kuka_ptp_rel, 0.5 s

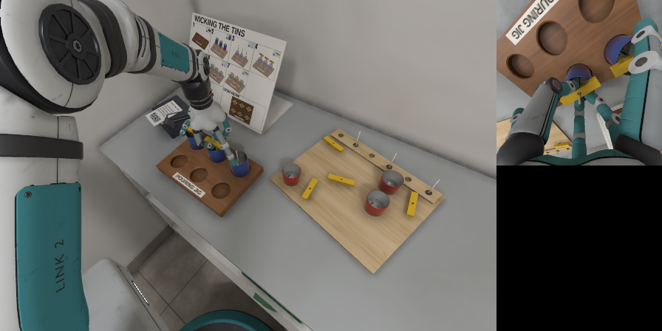R joints -40 45 86 0 50 34, 528 393 96, -1 0 -100, 99 11 -1, 16, tips 0 -16 147, 105 -35 136, 10 13 147, -9 13 147, -105 -34 136. Torso joints 712. Base. Camera 269 -102 672, 36 49 -80, 69 -71 -12

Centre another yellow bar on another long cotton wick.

GRIP(18.5)
SET_thumb({thumb_x 0.0, thumb_y -5.0, thumb_z 2.0})
SET_middle({middle_x 1.7, middle_y 3.7, middle_z 1.1})
SET_ring({ring_x -1.4, ring_y 2.6, ring_z 0.8})
